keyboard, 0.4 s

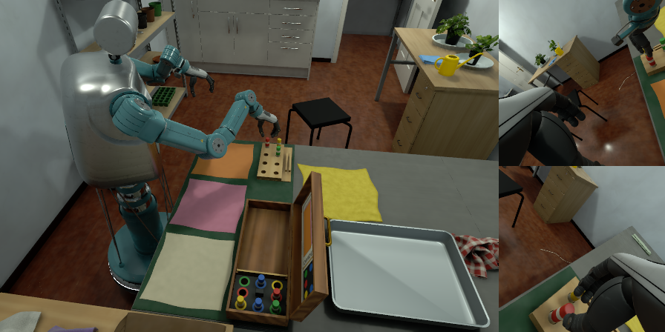R 88 833 1182, 0 100 -1, 99 0 13, 28, tips 16 25 124, 21 68 125, 4 68 125. L -218 700 1335, 8 100 4, -91 9 -41, 70, tips 15 -4 125, 21 -89 126, 4 -89 125. Base. Camera 927, 0 66 75, 100 0 0

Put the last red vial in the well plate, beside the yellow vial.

R> a1 f3 w1
